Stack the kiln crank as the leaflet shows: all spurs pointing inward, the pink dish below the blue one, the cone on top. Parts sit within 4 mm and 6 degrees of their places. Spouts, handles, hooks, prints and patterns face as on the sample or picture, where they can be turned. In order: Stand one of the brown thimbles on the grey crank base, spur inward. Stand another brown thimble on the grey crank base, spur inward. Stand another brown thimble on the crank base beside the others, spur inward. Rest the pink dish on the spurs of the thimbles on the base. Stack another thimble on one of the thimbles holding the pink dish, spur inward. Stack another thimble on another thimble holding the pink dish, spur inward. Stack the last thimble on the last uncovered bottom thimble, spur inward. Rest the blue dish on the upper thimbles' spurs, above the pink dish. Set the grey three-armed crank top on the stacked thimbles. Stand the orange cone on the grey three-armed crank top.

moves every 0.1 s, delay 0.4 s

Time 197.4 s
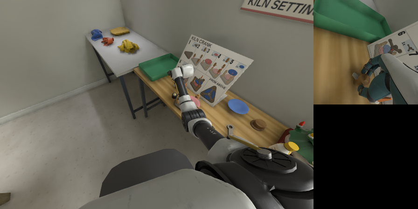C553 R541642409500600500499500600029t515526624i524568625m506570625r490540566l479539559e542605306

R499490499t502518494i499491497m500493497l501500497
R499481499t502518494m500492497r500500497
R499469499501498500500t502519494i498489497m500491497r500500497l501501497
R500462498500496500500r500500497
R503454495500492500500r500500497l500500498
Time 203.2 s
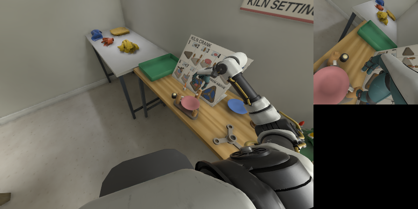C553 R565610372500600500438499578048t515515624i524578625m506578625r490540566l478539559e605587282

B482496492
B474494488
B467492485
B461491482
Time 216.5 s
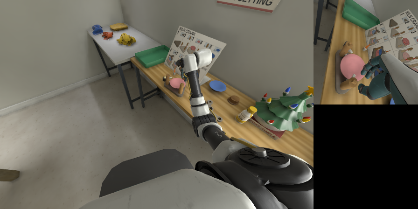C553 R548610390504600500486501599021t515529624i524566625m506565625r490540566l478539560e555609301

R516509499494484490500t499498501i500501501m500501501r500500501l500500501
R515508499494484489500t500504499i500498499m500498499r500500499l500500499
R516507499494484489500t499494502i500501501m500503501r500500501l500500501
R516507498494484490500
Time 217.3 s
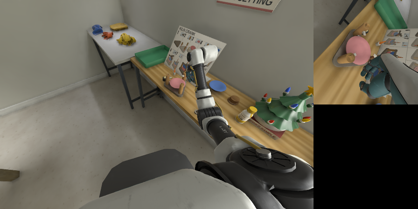C553 R563616390533594490448527581013t515534624i523563625m506561624r490540565l478539559e559602307

R514506498494484489500
R514506498494485489500
R514506498495484488500
R514506498496484488500
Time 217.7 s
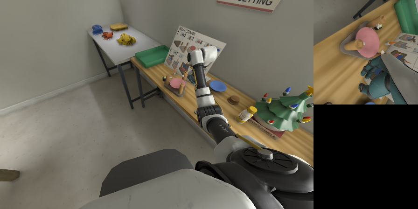C553 R570620390549587492437541566017t515531625i523563625m506563625r490540566l478539560e559600308

R514506497496485489500
R514506497495485488500
R514506497495484488500
R514506498496484488500
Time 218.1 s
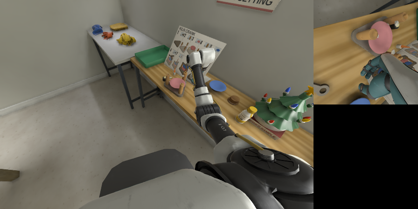C553 R576623390563577499432556547017t515531625i523563625m506563625r490540566l478539560e557599309

R515505498496484488500
R515505497496484488500
R514505497497484488500
R514505497497485489500
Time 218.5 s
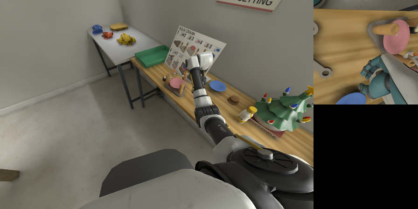C553 R583626390574566509434570528017t515531625i523563625m506563625r490540566l478539560e557600308

R515506497497484489500
R515506497497484488500
R515506497497484488500
R515506497497484489500
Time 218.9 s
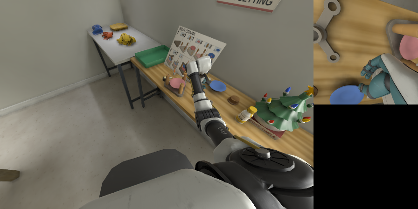C553 R589628390581554524442581510017t515531625i523563625m506563625r490540566l478539560e558603306

R515506497498483489500
R515505497498484489500
R514505497498485490500
R512504497498487492500
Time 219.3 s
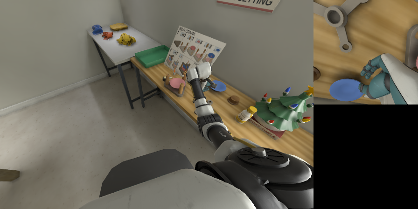C553 R596631390581542540456590495017t515531625i523563625m506563625r490540566l478539560e560607301

R508503497499490494500
R505500498500494496500
hold
hold
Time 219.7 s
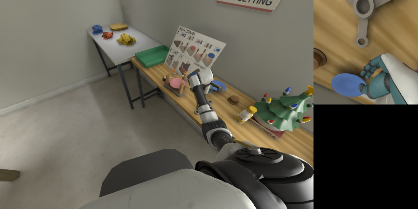C553 R602634390576533557472594484017t515531625i523563625m506563625r490540566l478539560e565611295

hold
hold
hold
hold
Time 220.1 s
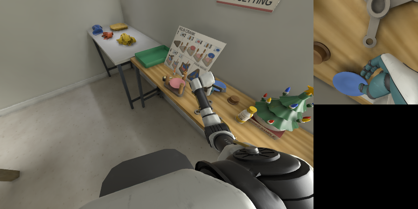C553 R604634390573529562478596481017t515531625i523563625m506563625r490540566l478539560e568613292

R499499498
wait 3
R502503500
R504509503
R508511506
R510509508
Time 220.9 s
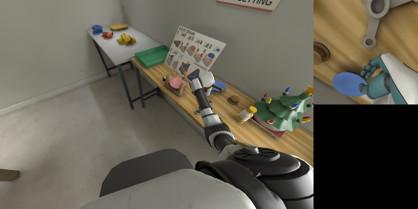C553 R604634390573529562477596481017t515531625i523563625m506563625r490540566l478539560e568613291

R511506508
R510503507t500506500i500495500m500495500
R506500505500500500500
Rt500506500i500494500m500495500
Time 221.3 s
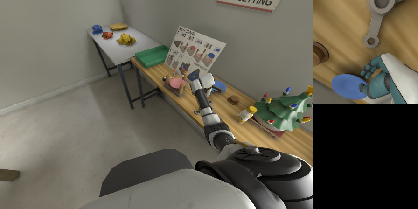C553 R606638392573529562477596481017t515531625i523563625m506563625r490540566l478539560e568612292

R500498500t500505500i500494500m500495500
Rt500505500i500494500m500495500
Rt500505500i500494500m500495500
Rt500504499i500498499m500499500
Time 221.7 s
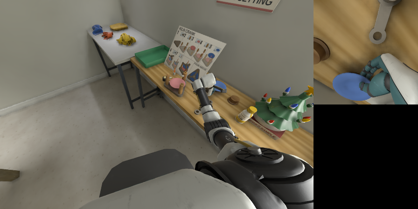C553 R610640395573529562477596481008t515536625i523559626m506559625r490540566l478539560e567610295

Rt502515494i498493497m499495497r500500499l501500499
R499497498t503527488i497489494m499490494r500500497l501500497
R499495498502500497500t504532484i496484493m499486492
R499492498504500495500i496484493m499486492r500500497l501500497
